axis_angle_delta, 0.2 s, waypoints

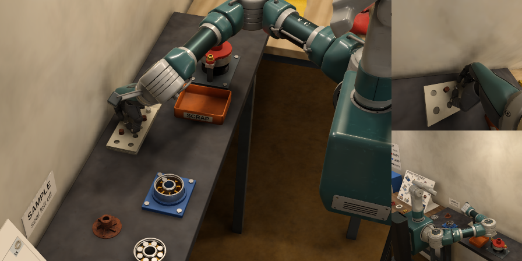R 582 -82 11, 10 5 -99, 79 -61 5, 10, tips 17 29 107, 18 64 108, 7 44 74, -10 41 66, -22 39 59. Camera 81 957 1025, 22 -71 -67, -95 -31 1

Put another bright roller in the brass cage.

position: 0.0 -0.1 -0.1; gripper: 0.9; thumb: 0.0 0.2 0.0; index: 0.0 -0.2 0.0; middle: 0.0 0.0 0.0; ring: 0.0 0.0 0.0; little: 0.0 0.0 0.0
